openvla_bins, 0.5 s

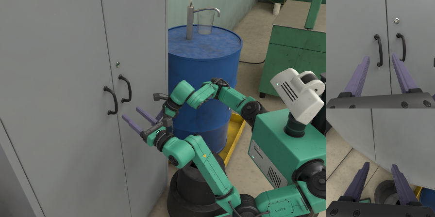R -39 87 1235, -53 69 49, -3 -59 80, 50. L -107 19 981, -70 -55 45, 70 -44 56, 50. Camera 1648, -1 -80 -59

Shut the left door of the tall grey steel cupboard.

done
